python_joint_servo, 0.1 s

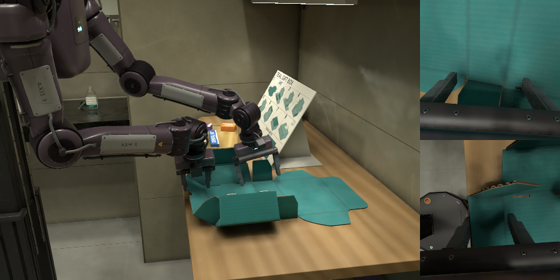R joints -1 -8 -25 80 -27 -69 -41, 390 85 32, 5 34 -94, 100 2 6, 58. L joints 30 5 -25 52 -28 -63 -40, 594 119 27, 21 0 -98, -98 -2 -21, 109. Torso joints 933. Base. Camera 318 -960 556, 10 93 -34, 99 -12 -3
right.servo_j([-0.012, -0.143, -0.443, 1.393, -0.470, -1.211, -0.712])
right.gripper.move(0.058)
left.servo_j([0.518, 0.090, -0.442, 0.909, -0.487, -1.106, -0.704])
left.gripper.move(0.109)
torso.move(0.933)
base.move(0.000, 0.000, 0.000)

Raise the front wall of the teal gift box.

right.servo_j([0.017, -0.143, -0.430, 1.419, -0.568, -1.248, -0.617])
left.servo_j([0.505, 0.101, -0.471, 0.912, -0.459, -1.072, -0.702])
left.gripper.move(0.110)
torso.move(0.932)
